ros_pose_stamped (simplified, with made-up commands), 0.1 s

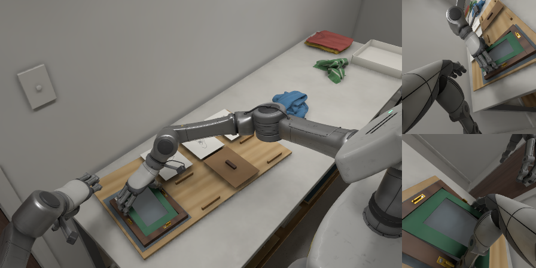R 681 100 786, 13 1 -99, 10 99 2, 104, tips 8 -21 127, 25 122 129, 6 120 131, -11 122 126. L 702 292 917, 44 4 -89, -27 96 -9, 104, tips 7 26 126, 25 -129 125, 7 -129 125, -11 -129 121. Base. Camera 39 442 1677, 54 -53 -65, -71 -70 -2
right_pose: {position: {x: 0.6814, y: 0.0995, z: 0.7856}, orientation: {x: 0.051, y: 0.997, z: 0.008, w: 0.064}}
right_gripper: {position: 0.1037}
right_thumb: {thumb_x: 0.0076, thumb_y: -0.0207, thumb_z: 0.1272}
right_index: {index_x: 0.0249, index_y: 0.1220, index_z: 0.1289}
right_middle: {middle_x: 0.0061, middle_y: 0.1204, middle_z: 0.1307}
right_ring: {ring_x: -0.0107, ring_y: 0.1223, ring_z: 0.1259}
left_pose: {position: {x: 0.7016, y: 0.2919, z: 0.9168}, orientation: {x: -0.144, y: 0.963, z: -0.014, w: 0.229}}
left_gripper: {position: 0.1037}
left_thumb: {thumb_x: 0.0068, thumb_y: 0.0265, thumb_z: 0.1255}
left_index: {index_x: 0.0246, index_y: -0.1288, index_z: 0.1248}
left_middle: {middle_x: 0.0066, middle_y: -0.1289, middle_z: 0.1248}
left_ring: {ring_x: -0.0113, ring_y: -0.1294, ring_z: 0.1209}
base: {forward: 0.0000, left: 0.0000, turn_left: 0.000}

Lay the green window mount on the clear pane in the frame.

right_thumb: {thumb_x: 0.0076, thumb_y: -0.0237, thumb_z: 0.1262}
right_index: {index_x: 0.0249, index_y: 0.1250, index_z: 0.1269}
right_middle: {middle_x: 0.0061, middle_y: 0.1234, middle_z: 0.1287}
right_ring: {ring_x: -0.0107, ring_y: 0.1253, ring_z: 0.1229}
left_pose: {position: {x: 0.7017, y: 0.2920, z: 0.9167}, orientation: {x: -0.144, y: 0.963, z: -0.013, w: 0.229}}
left_thumb: {thumb_x: 0.0069, thumb_y: 0.0264, thumb_z: 0.1256}
left_index: {index_x: 0.0246, index_y: -0.1291, index_z: 0.1240}
left_middle: {middle_x: 0.0066, middle_y: -0.1294, middle_z: 0.1250}
left_ring: {ring_x: -0.0113, ring_y: -0.1289, ring_z: 0.1215}
base: {forward: -0.0001, left: 0.0000, turn_left: 0.000}
